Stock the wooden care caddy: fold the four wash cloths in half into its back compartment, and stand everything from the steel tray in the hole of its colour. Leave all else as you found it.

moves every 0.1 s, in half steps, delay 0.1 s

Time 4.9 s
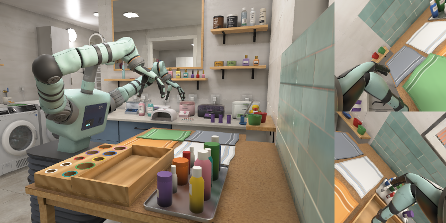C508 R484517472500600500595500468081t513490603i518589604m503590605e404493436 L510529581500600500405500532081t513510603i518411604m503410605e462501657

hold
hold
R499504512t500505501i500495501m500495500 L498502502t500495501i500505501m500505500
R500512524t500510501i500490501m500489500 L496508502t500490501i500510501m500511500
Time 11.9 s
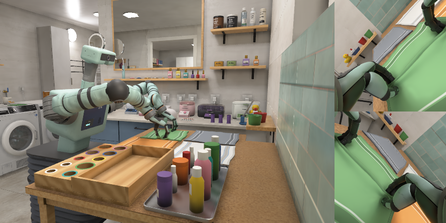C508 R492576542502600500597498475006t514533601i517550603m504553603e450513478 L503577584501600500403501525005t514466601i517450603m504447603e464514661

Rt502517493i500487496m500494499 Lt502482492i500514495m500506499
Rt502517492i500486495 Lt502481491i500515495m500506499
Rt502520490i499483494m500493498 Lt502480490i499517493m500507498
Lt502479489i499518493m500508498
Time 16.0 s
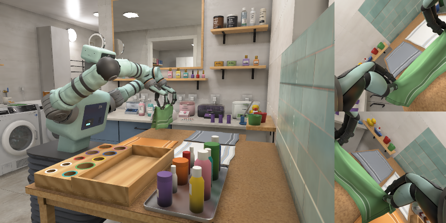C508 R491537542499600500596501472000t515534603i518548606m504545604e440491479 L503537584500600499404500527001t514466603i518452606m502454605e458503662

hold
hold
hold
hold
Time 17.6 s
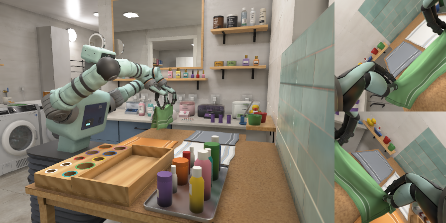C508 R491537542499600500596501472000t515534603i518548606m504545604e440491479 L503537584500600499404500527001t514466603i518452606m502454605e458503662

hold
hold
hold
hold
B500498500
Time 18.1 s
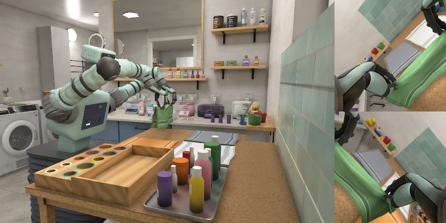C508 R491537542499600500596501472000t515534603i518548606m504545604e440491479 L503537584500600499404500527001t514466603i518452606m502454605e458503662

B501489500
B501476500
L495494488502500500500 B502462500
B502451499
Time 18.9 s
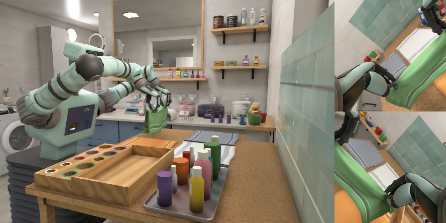C508 R482537507499600500596501472000t515534603i518548606m504545604e431491445 L494537550500600500404500527001t514466603i518452606m502454605e449503628

B502456499
B502468499
B501482500
L501500510
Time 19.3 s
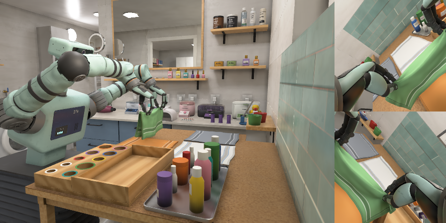C508 R477537492499600500596501472000t515534603i518548606m504545604e427491431 L489537535500600501404500527001t514466603i518452606m502454605e445503614

hold
hold
hold
hold
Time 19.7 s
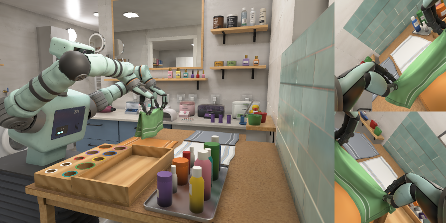C508 R478537495499600499596501472000t515534603i518548606m504545604e427491431 L490537537500600499404500527001t514466603i518452606m502454605e445503614

hold
R495494492 L495494492
R491490487 L493490487
R490486477 L490486475
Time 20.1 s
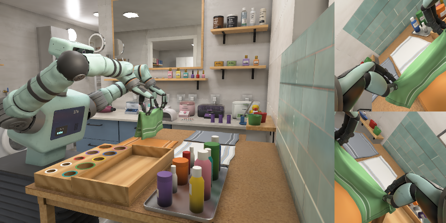C508 R477536493499600500596501472000t515534603i518548606m504545604e426490429 L489536535500600500404500527001t514466603i518452606m502454605e446502613

R487484465 L489484465500502500500
R483482455500502500500 L485480455
R480480448 L482478447502502498500
R476480440502502500500 L480480440
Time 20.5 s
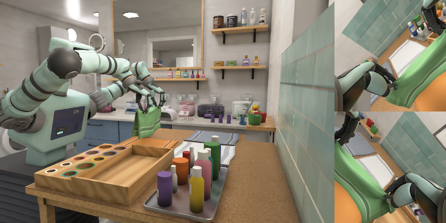C508 R474533484500600500596500471000t515534603i518548606m504545604e421489421 L487533526500600500404500529001t514466603i518452606m502454605e451499605

R475482434 L477482434500502500500
R473488430500502500500 L475488430
R473494430 L473494428500502500500
R471498428498502500500 L473496426
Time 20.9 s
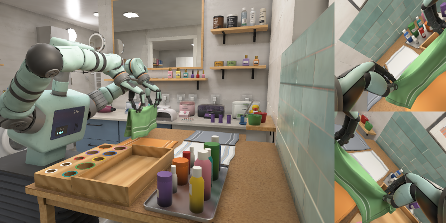C508 R469531469500600501595500470000t515534603i518548606m504545604e413489408 L482531510500600501405500530001t514466603i518452606m502454605e458493592

R471498428 L473498428498502500500
R471496430500502502500 L473498428498504500500
R471496430500502502500 L473498428
R473496430500502500500 L475496430
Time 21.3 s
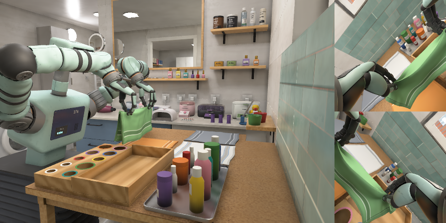C508 R463531453500600501595500469000t515534603i518548606m504545604e401491395 L477531494500600501405499531001t514466603i518452606m502454605e462488576

R473496430500502500500 L475496430498502498500
R471496430 L473498428
R471498430498502502500 L473498430500502500500
R473498430498504502500 L475496430
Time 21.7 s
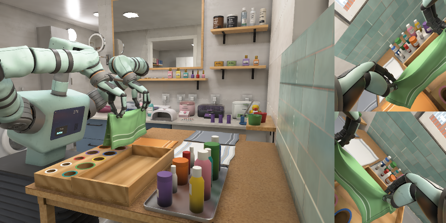C508 R457531436500600501595500468000t515534603i518548606m504545604e387495386 L471531478500600501405500532001t514466603i518452606m502454605e462485559

R473496432 L475496432498502500500
R475496434500502500500 L475496434m502510495
R474496438 L477498436498504500500
R476496444 L480498442
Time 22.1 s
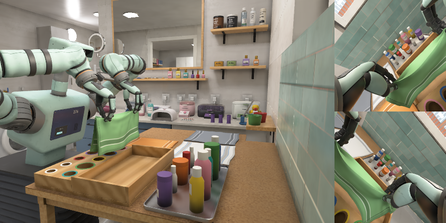C508 R451531421500600501594500466000t514534603i518548606m504545604e373499380 L466531462500600501406499534001t515466603i519452606m503454605e460483544

R482496451498502500500 L483496453
R485496461 L487496463
R486496471 L488496471498502498500
R489496481 L491496479
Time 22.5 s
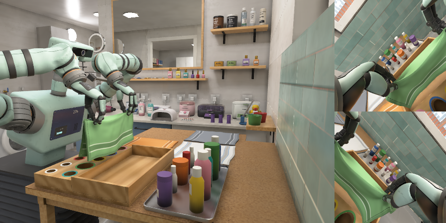C508 R448531411500600501594500465000t514534603i518548606m504545604e365502378 L463531453500600501406500535001t515466603i519452606m504454605e457484534

R493496487 L495496488
L496498496
hold
hold
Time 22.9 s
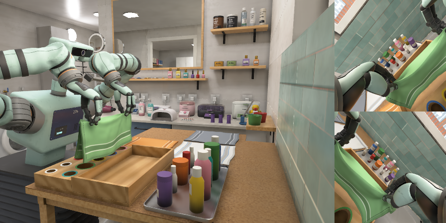C508 R447531409500600500594500465000t514534603i518548606m504545604e363503378 L463531450500600501406500535001t515466603i519452606m504454605e456484532

R498496502500502500500
R498496502
hold
hold
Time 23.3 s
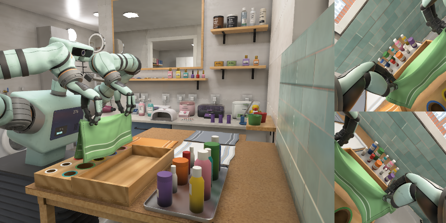C508 R447531409500600500593500464000t514534603i518548606m504545604e363503378 L463531451500600501406500535001t515466603i519452606m504454605e456484532

hold
R500498506 L500496506
hold
R500496506
L498498504
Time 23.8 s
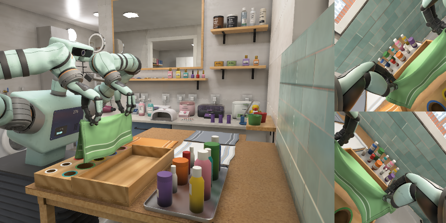C508 R447531410500600500593500464000t514534603i518548606m504545604e364503378 L463531451500600501406500535001t515466603i519452606m504454605e456484533

hold
hold
hold
R498502504 L498502504
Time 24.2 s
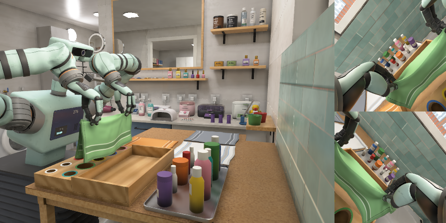C508 R447531410500600500593500464000t514534603i518548606m504545604e364503378 L463531451500600501406500535001t515466603i519452606m504454605e456484533

R496508506 L496508506
R493514508 L495514508
R493518508 L493520510
R493524510 L493524510500500502500
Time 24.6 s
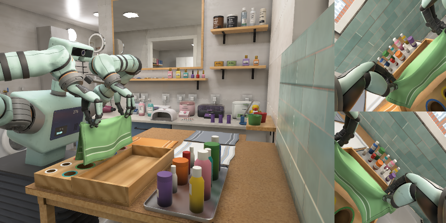C508 R447534411500600500593500464000t514534603i518548606m504545604e363503378 L462534452501600501406500535001t515466603i519452606m504454605e457485533

R491528509 L493528510
R493528508500498500500 L493530510
R497528508 L497530508498500500500
R504530504 L504530504
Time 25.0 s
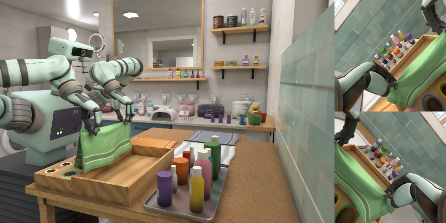C508 R446541412500600500594500465000t514534603i518548606m504545604e362505377 L461541453500600500406500535001t515466603i519452606m504454605e459487534

R512528501 L512528501
R516524497 L518526497
R518522495 L520522495
R521520493 L520520495
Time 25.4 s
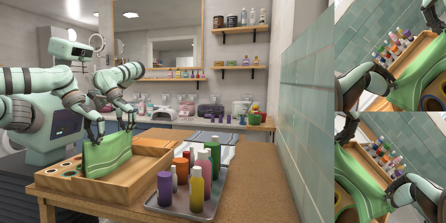C508 R449548411500600500594500465000t514534603i518548606m504545604e365506377 L464548453500600500406500535001t515466603i519452606m504454605e462492533

R523520494498500498500 L520520495498500498500
R520520495498500496500 L520522495498500496500
R520520495498500496500 L523522494498500496500
R523520494496500494500 L523520494498500496500
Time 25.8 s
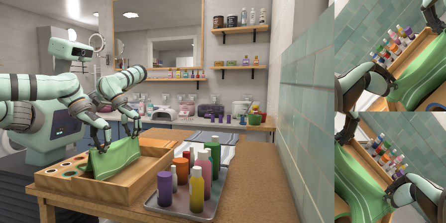C508 R454553409501600500594499465000t514534603i518548606m504545604e369508377 L469553451501600500406501535001t515466603i519452606m504454605e464496531

R523522494 L523520494496500494500
R520520495498500496500 L520520495496500494500
R521518493498500494500 L520520495498500496500
R518516495498500494500 L518516495498500496500
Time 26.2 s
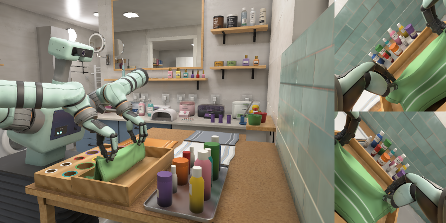C508 R459558408505600498594495465000t514534603i518548606m504545604e372510376 L475558449505600498407505535001t515466603i519451606m504454605e465500530

R514514497498500496500 L514514497498500496500
R510508499 L510510499498500496500
R508504499498500498500 L508504501
R504500500 L504500500
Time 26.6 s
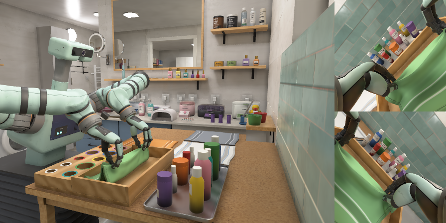C508 R462562406507600497593492465000t514534603i518548606m504546605e374511376 L478562448507600497407508535000t515466603i519451606m504454605e466503529

R500498502
hold
hold
R502498502500500498500 L502500502498500498500
R506502500498500496500 L506504500498500496500
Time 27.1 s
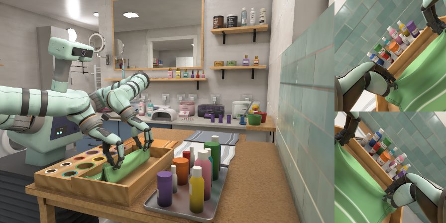C508 R463562406508600497593491465000t514534603i518548606m504546605e374511376 L479562447508600497407508535000t515466603i519451606m504454605e466503529

R510506499498500496500 L510506499498500496500
R514508499498500494500 L514508497498500494500
R516510497496500494500 L516510497497500492500
R518512495497500492500 L516512497497500492500
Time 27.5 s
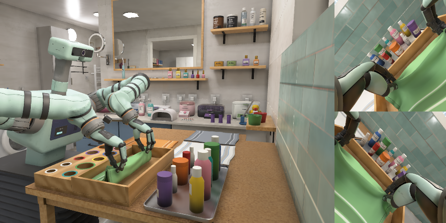C508 R466564405512599496593487465000t514534603i518548606m504546605e376513376 L482564446512599496407513535000t515466603i519451606m504454605e467506529

R518512495497502492500 L518514497497500492500
R516514495497502492500 L518514495497500492500
R516512497498500494500 L516510495496500494500
R514508497498500496500 L514510497496500496500
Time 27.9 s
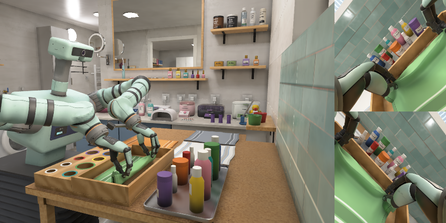C508 R470568403517598494592482465000t514534603i518549606m504546605e379515376 L486568445518598494408519535000t515466603i519451606m504454605e468509527

R510506499498500496500 L510508501498500496500
R506504500498500496500e510500503 L506502500
L502498500498500498500
R500496502 L500498502
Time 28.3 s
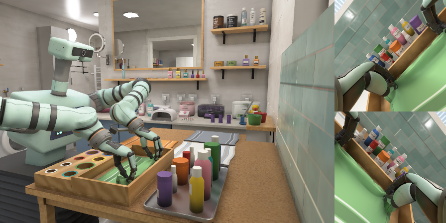C508 R473570403520598493591479465000t514534603i518549606m504546605e380515376 L489570444520598493408521534000t515466603i519451606m504454605e468510527

hold
R500496502
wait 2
Rt502526485i498478489m500491495 Lt502474486i497522489m500508495
Rt500512494i499490495m500499498 Lt500488495i498511495m500501498
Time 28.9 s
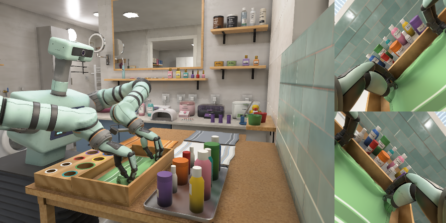C508 R473570403520598493591479465000t514534603i518549606m503546605e380515376 L489570444520598492409521534000t515466603i519451606m504454605e468511527

Rt499494500i499503499m500508500 Lt498506501i499497499m500492500
Rt499488501i500508499m501510500 Lt498512501i499493499m500490500
Rt498486502i500508500m501510501 Lt498514501i499493499m500491500
Rt499489501i500506500 Lt498511501m500495500
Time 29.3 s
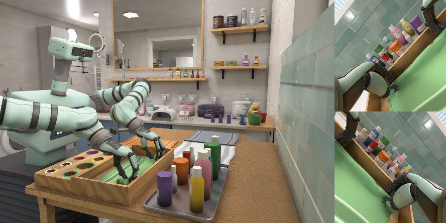C508 R473570403520598493591479465018t513525604i518555605m503555605e380515376 L489570444520598492409521534017t513475604i518445605m504444605e468511527

Rt500496500i500502500m500502500 Lt499504500i500498500m500499500
hold
Rt500501500m500499500
hold
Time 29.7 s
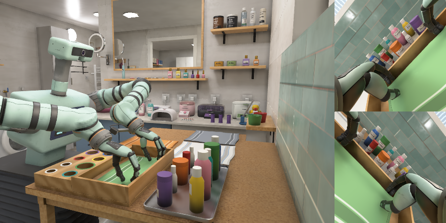C508 R473570403520598493591479465023t513521604i518557605m504557605e380515376 L489570444520598492409521534022t512478604i518443605m504443605e468511527

Lt501499500
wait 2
R498484504 L498484504
R498470504500500502500 L498472504502500502500
R496458504 L496458504502500504500
R495448508502498504500t500497500i500503500m500504500 L495446508502500504500t500504500i500496500m500496500
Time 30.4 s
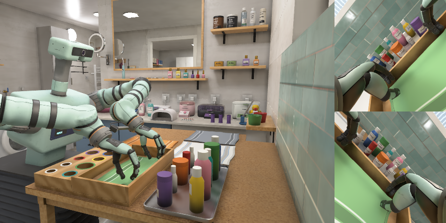C508 R473566403519598493592480465023t513521604i518557605m504557605e379513376 L488566444519598493408520535022t513478604i518443605m504443605e467508528

R496440522t500491500i500509500m500509500 L494440524502500504500t500510500i500491500m500491500
R495440542502500504500t500489500i500511500m500511500 L493440544502500504500t500512500i500489500m500489500
R493458568502502506500 L495458568502500506500
R492478586502502506500 L494478584504500506500
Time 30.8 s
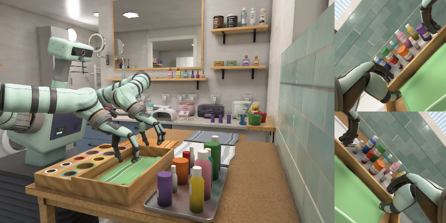C508 R472555409516599494592483465040t513513604i518566605m504566605e382509378 L487554450516599494408517535040t513487604i518434605m504434605e468500538

R491490592502500506500 L493490590504500506500m500498500
R489494591502500506500 L493494592504500506500
R489492589502502506500 L491496592504502506500
R489492589502502506500 L491494592504502506500
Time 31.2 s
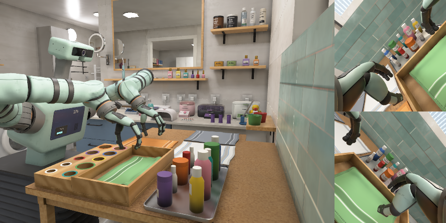C508 R470553429512599495593488464046t513510604i518568605m504568605e395505384 L486553470512599495408512536046t513490604i518432605m504431605e470497556

R489494591502500504500 L491494592504500506500
R489494593502500504500 L491496592
R491494592502500506500 L491496592504500506500
R491494590504500506500 L491496592504500506500
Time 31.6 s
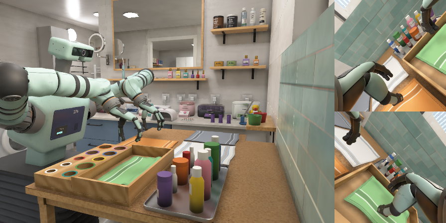C508 R468552449508600496593491464046t513510604i518568605m504568605e409501395 L484552490508600496407509537046t513490604i518432605m504431605e467497576

R489502589504500504500 L493502590504500506500
R490510587502502504500 L493512590504500506500
R492520584502502504500 L494522588504502506500
R492530580502500504500 L494528584504502504500
